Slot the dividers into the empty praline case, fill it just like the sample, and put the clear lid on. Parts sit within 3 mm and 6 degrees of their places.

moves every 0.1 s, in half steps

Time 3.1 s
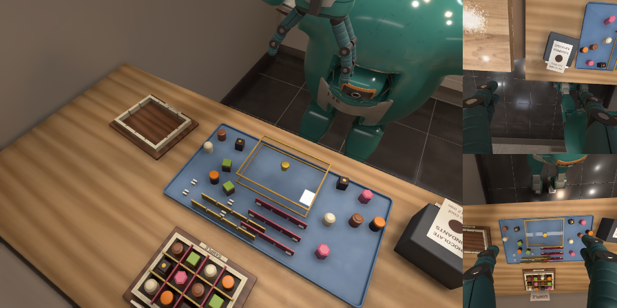C553 R533575362500600500586500449126t500425646i512574647m488574647e478531411 L634579306500600501414500552126t500575645i512426647m488426647e696555329

L518500490
L518500490e507502512
L518500492e509498516
L529500486e514496522
L550500475e520496532
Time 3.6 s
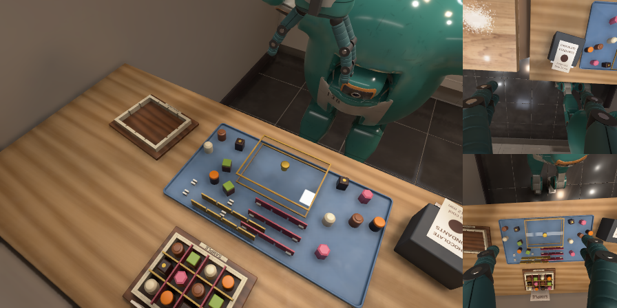C553 R533575362500600500586500449126t500425646i512574647m488574647e478531411 L639579304500600501414500552126t500575645i512426647m488426647e699556332

L555500472
L541500480
L523500487
hold
L502500499
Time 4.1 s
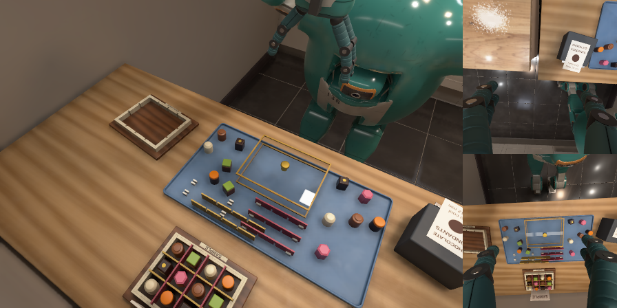C553 R533575362500600500586500449126t500425646i512574647m488574647e478531411 L649579298500600501414500552126t500575645i512426647m488426647e702555338

hold
hold
R495506496500504500500t500508500i500492500m500492500
R492514490499510498500t500512500i500488500m500488500
R486524483498518496500t500511500i500489500m500489500
R479534475498526496500t500509499i500490499m500490499
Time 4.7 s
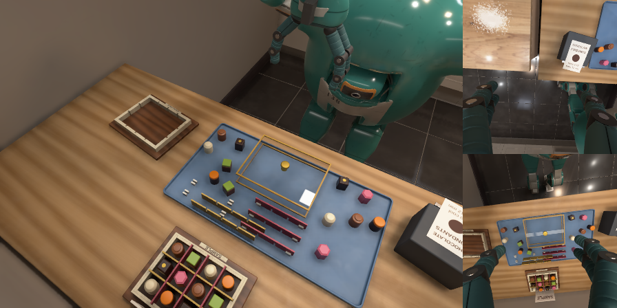C553 R531579360502600499581498441108t500437646i512562647m488562647e477533411 L649579298500600500414500552126t500575645i512426647m488426647e702555338

R474542469495534496500t500507500i500489500m500489500
R470546466495536496500t500506500i500489500m500489500
R470548466495538496500t500506500i500488500m500488500
R471548464494538497500t500507500i500489500m500489500e488516502
R472550465494538497500t500507500i500489500m500489500e490512503
